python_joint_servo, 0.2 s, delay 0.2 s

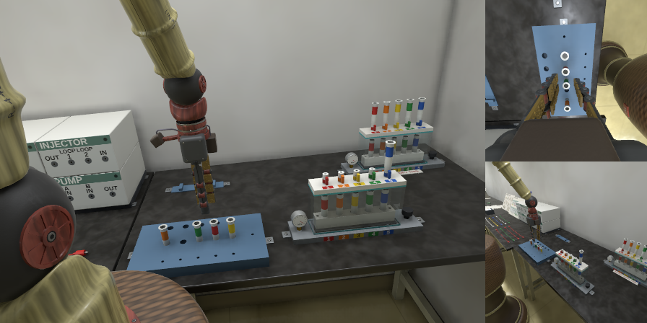R joints 35 2 39 107 -1 31 73, 391 -254 943, 0 -1 -100, -96 29 0, 35. Torso joints 257. Base. Camera -278 -142 1352, 86 -28 -43, -35 -93 -9
arm.servo_j([0.611, 0.033, 0.686, 1.874, -0.017, 0.543, 1.269])
arm.gripper.move(0.035)
torso.move(0.257)
base.move(0.000, 0.000, 0.000)

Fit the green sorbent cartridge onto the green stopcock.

arm.servo_j([0.554, 0.055, 0.721, 1.881, 0.003, 0.477, 1.308])
